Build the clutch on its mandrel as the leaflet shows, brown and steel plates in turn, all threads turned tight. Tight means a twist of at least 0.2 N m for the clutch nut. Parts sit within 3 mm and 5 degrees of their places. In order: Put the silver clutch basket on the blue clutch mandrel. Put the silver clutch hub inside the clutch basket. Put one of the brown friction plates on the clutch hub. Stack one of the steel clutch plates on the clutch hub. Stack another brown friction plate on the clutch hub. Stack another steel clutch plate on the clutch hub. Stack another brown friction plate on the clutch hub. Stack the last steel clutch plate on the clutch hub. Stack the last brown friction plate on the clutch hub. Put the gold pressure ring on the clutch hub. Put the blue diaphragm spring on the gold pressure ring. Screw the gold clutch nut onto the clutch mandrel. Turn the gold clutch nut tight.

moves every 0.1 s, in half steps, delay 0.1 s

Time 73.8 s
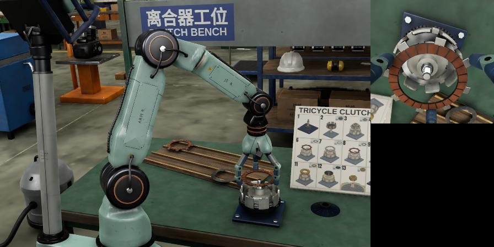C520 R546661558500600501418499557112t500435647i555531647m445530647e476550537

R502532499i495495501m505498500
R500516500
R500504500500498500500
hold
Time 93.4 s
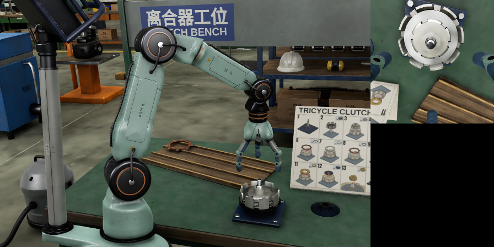C520 R549654567500600500421500561122t500431647i559534647m440534647e475549547

R477508542
R464514567
R454518588
R450520597
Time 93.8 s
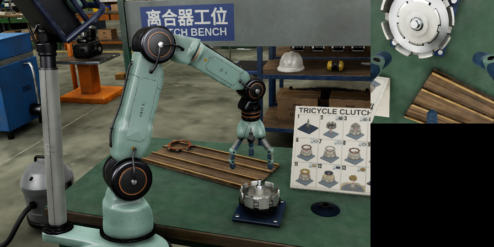C520 R543656578501600500421501561122t500431647i559534647m440534647e474549548

R450520597
R451520595
R449520599
R449520599
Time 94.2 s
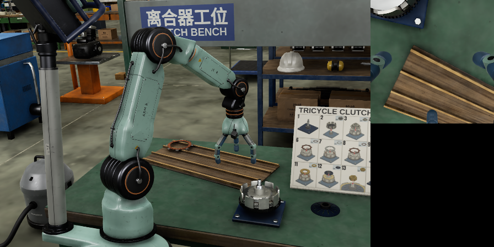C520 R532660599501600500421501561122t500431647i559534647m440534647e473551554

R449520599502502501500
R449520599
R449520599
R450520597
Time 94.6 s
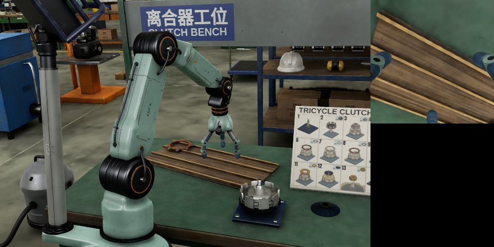C520 R521665621500600500421501562122t500431647i559534647m440534647e474555563

R449520599
R450520600503500500500
R451520598
R449520599
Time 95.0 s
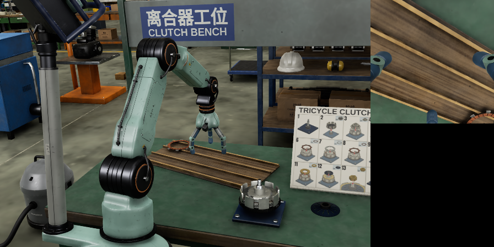C520 R510669642501600500421501562122t500431647i559534647m440534647e474561574

R450522597
R451520595502502501500
R451520598
R450520600
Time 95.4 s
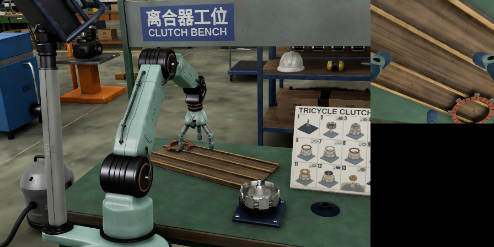C520 R499673663500600500422500563122t500431647i559534647m440534647e472572588

R449522599503500500500
R449522599
R451520595
R457518587
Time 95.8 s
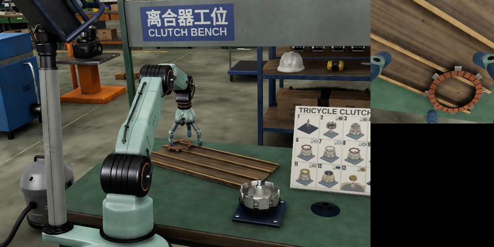C520 R487678685501600500422500563122t500431647i559534647m440534647e469588602

R462516576
R473512554
R484508533
R494504515
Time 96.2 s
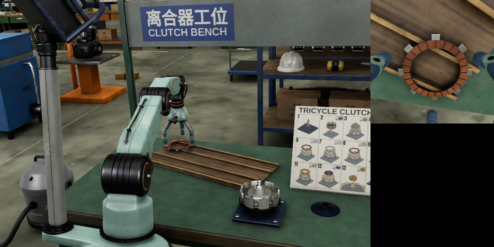C520 R480681699501600501422500563122t500431647i559534647m440534647e465610613

hold
hold
hold
R500516500
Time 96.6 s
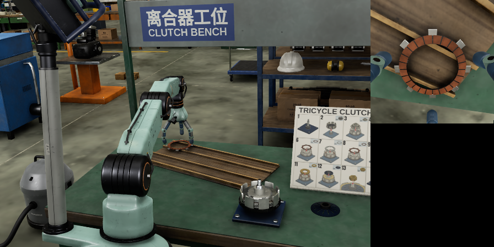C520 R480681701500600501422500563122t500431647i559534647m440534647e465614614

R500532500
R500534500502500501500
R500524500
R500512500
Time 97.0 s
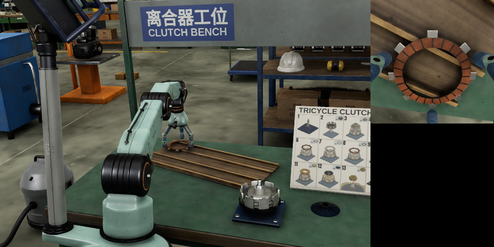C520 R479687701500600502422499563122t500431647i559534647m440534647e465615614

hold
hold
Rt500506500i495497500m504498500
hold
Ri495497500
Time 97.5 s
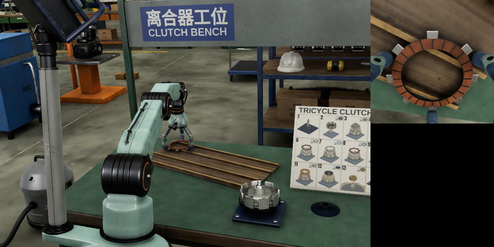C520 R479688701500600502422499563116t500434647i557533646m442533647e465615614

Rt500500499i499500500m504498500
Rt500499500i497498501m502499500
Rt500502501i493496501m506497501
Rt500503501m505497501
Rt500505500i492496500m507496500
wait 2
Rm507497501
R500496500
R499480494
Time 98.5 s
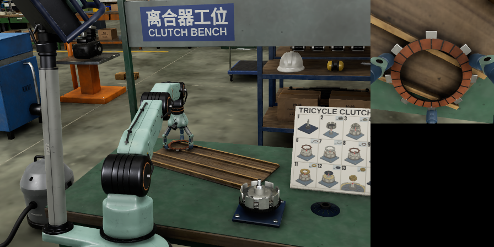C520 R479688701500600502422499563112t500435647i554531646m444531646e465615614

R501462488
R505450476
R513448462
R526454440497502500500
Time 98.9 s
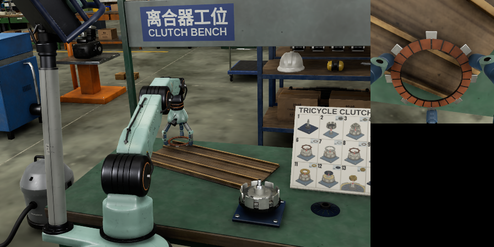C520 R480681698500600502422499563112t500436647i554531646m444531647e465606612

R537466421
R543474410500502500500
R546476405500502500500
R546478405497504500500
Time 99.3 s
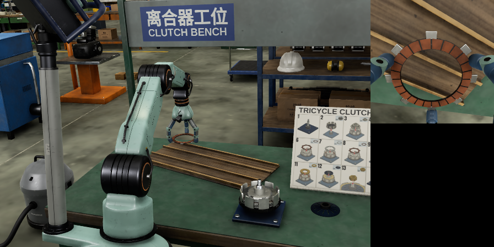C520 R487673682500600502423498564112t500436647i554531646m444531647e468584600

R546480405497504500500
R547478404497504500500
R546478405497504500500
R549478405498504499500
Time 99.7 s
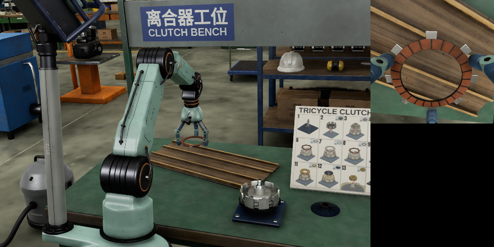C520 R497668661500600502425498566112t500436646i554531646m444531647e471569586

R548480406498504499500
R546478405497506500500
R546478405497506500500
R548480406497504500500
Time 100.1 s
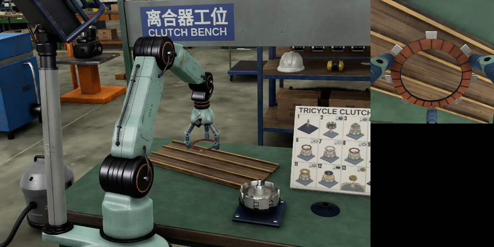C520 R508664640500600502427498568112t500436647i554531646m444531647e471559572

R548480406497504500500
R546480405497506500500
R546482405
R548486406497504498500
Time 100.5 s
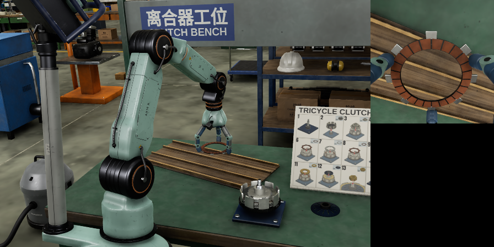C520 R517660622499600502429498571112t500436646i554531646m444531647e470553560

R548488406497506498500
R549492405
R550496403497504500500
R550498403
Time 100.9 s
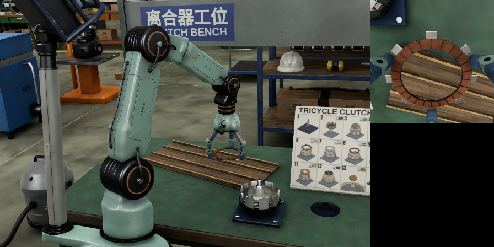C520 R528657598500600501432499573112t500436646i554531646m444531647e469549552

R549498405498502499500
R549500402498502499500
R549500405
R548506409498502499500
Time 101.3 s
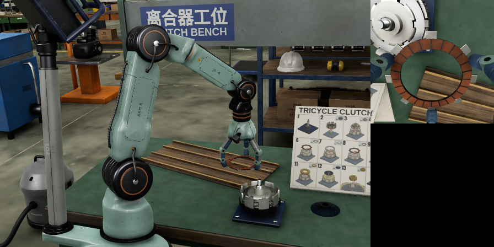C520 R539656577500600501433499575112t500436646i554531646m444531647e470548548

R543514420
R529534442
R516552467
R509548487
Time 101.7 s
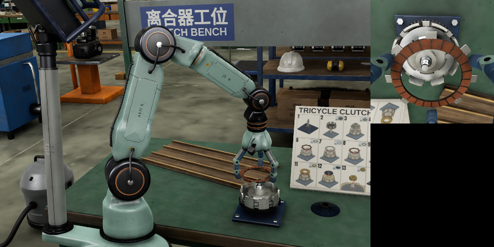C520 R547660559500600501434499575112t500436646i554531646m444531647e476549545

R504532498
R500516500
R498506499500500500500
R500500500
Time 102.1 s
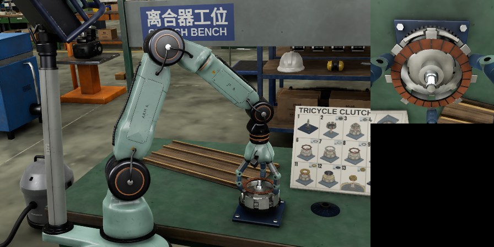C520 R548668558500600500434500575112t500436646i554531646m444531647e481551546

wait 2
R500500500
R500502500
R500504500
R500506500t500502500i497498500m504499500
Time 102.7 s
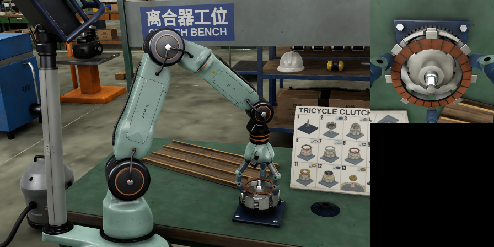C520 R548668558500600500434500575112t500436646i554531646m444531647e481551546

Rt500499500i500500501m500500501
Rt500498500i502501500m498501500
Rt500496500i503502500m496502500
Rt500496500i503502500m496502500
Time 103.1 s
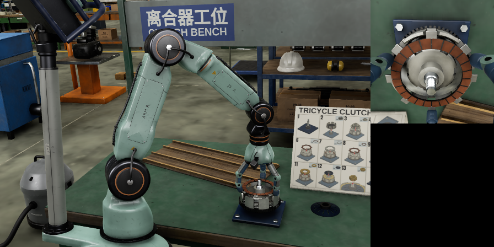C520 R548669558500600500434500575115t500434646i556532647m443532647e481551547

Ri504503500m498501500
Rt500499500
hold
Rm500501500
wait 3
R499478502t500489500i510506500m490506500
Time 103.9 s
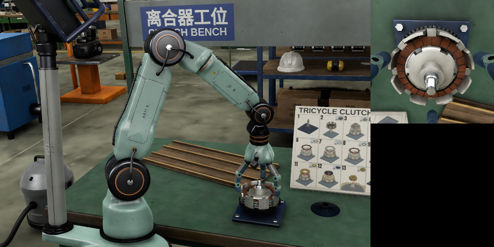C520 R548669558500600500434500575123t500430646i560535647m440535647e481551547

R496454505500498500500t500490501i511506500m489506500
R482442519500486500500
R464444536500472500500t500496500
R447462556500466500500
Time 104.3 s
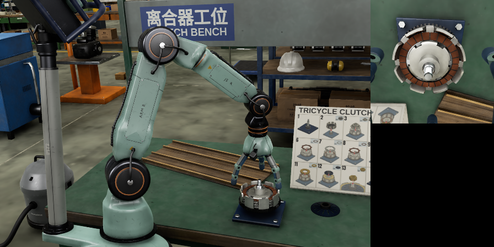C520 R546661559500600500431500572142t500420647i571541646m430541647e475549546

R432482570499464502500
R425492577500464503500
R425494579502464501500
R424494578502462501500
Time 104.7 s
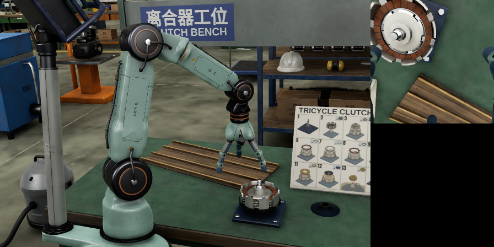C520 R533655574500600499414501551142t500417647i571541647m429541647e465546545

R425492577502462501500
R425494577500462503500
R424494578500462503500
R425494579502464501500
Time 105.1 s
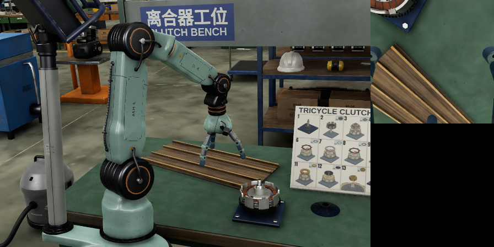C520 R516653591501600499403501524142t500417647i571541647m429541647e459545544

R425492579502464501500
R434494571503464502500
R445496559502464504500
R460496542500464503500
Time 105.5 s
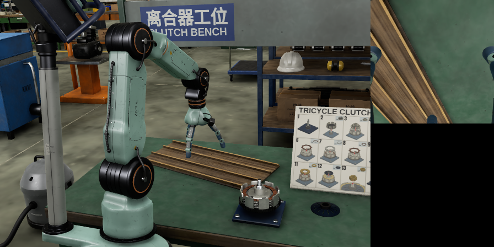C520 R500652607501600500400501497142t500417647i571541647m429541647e458545545

R473498527502466501500
R488500513502480501500
hold
hold
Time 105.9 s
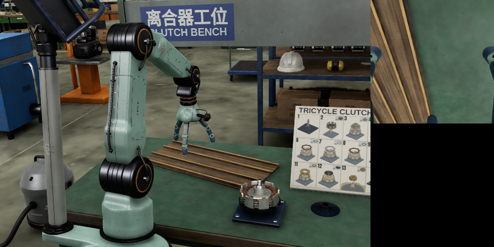C520 R494651614500600500403500475142t500417647i571541647m429541647e458546547

hold
hold
B500497500
B500492500
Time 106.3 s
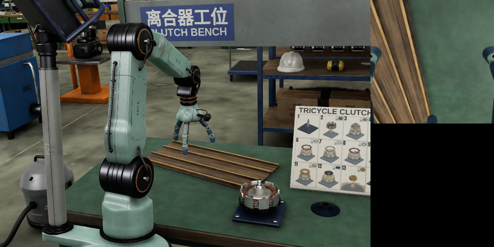C520 R494651614500600500403500475142t500417647i571541647m429541647e458546547

B500486500
B500481500
B500477500
B500473500
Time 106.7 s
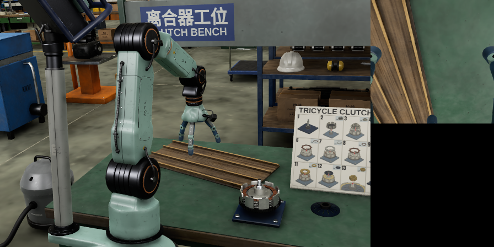C520 R500651612500600500403500475142t500417647i571541647m429541647e463546545

B501469500
B501467500
B500465500
B500464500
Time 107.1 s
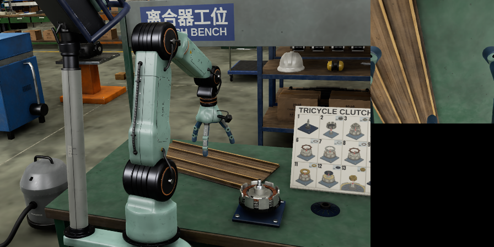C520 R514651607500600500403500475142t500417647i571541647m429541647e476546541

B500464500
B501465500
B501467500
B500470500
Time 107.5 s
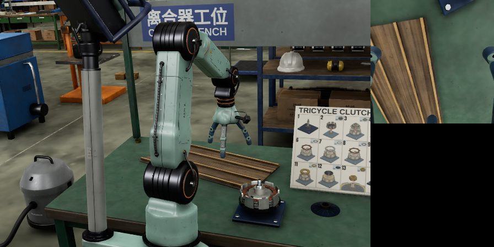C520 R528651602500600500403500475142t500417647i571541647m429541647e490546536

B500473500
B500477500
B500482500
B500487500
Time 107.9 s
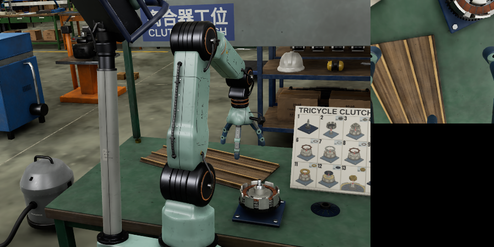C520 R539651598500600500403500475142t500417647i571541647m429541647e502546532

B500492500
hold
hold
R502500524497496493500
